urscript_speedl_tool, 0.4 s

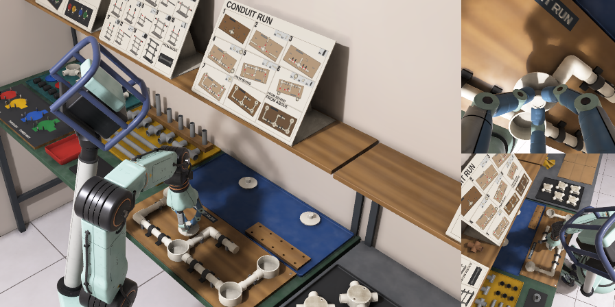R -128 1217 1330, 12 99 5, 75 -6 -66, 13, tips 0 -13 145, 11 7 145, -14 8 145. Base. Camera 1294, 0 58 81, 100 0 0

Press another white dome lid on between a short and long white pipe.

speedl(in_tool([-0.143, 0.056, -0.002, -0.03, -0.01, 0.17]), a=5)
rq_move(206)
set_thumb([0.000, 0.000, 0.000])
set_index([0.000, 0.000, 0.000])
set_middle([0.000, 0.000, 0.000])
set_base([0.000, 0.000, 0.000])
